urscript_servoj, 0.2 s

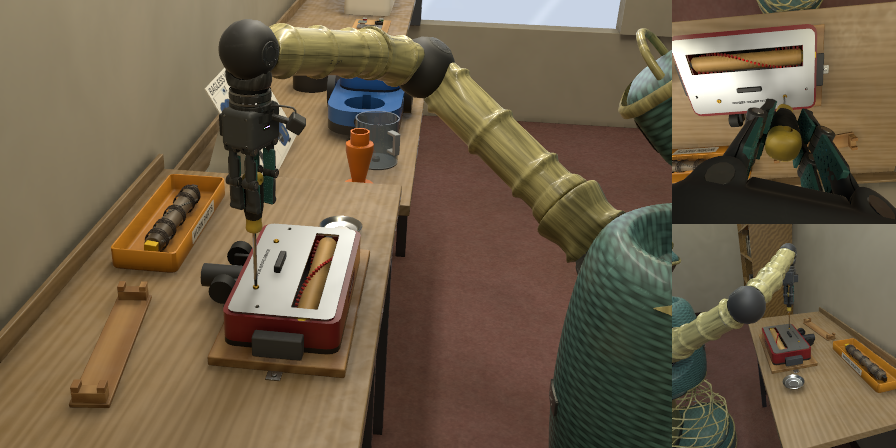R joints 125 37 84 96 120 102 -97, 684 -118 203, 0 0 -100, 38 92 0, 31. Torso joints 403. Camera 432 1051 744, 9 -89 -44, -99 -11 2
servoj([2.1848, 0.6512, 1.4720, 1.6752, 2.0914, 1.7871, -1.6912])
rq_move(185)
set_torso([0.403])

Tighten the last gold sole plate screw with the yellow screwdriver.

servoj([2.2418, 0.6456, 1.3906, 1.6802, 2.1262, 1.7402, -1.2348])
rq_move(206)
